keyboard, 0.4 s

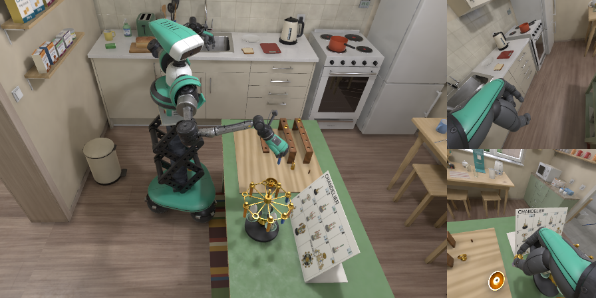R 317 977 1037, 21 94 26, 77 0 -64, 1, tips 16 35 125, 16 57 126, 6 45 63, -10 43 56, -22 41 51. L -58 898 2036, 19 97 -18, -68 0 -73, 16, tips 15 -25 124, 15 -69 126, 6 -43 74, -10 -40 66, -22 -39 59. Base. Camera 1278, 3 68 73, 100 -4 0

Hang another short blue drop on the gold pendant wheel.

R> a49 r20 s73 x1
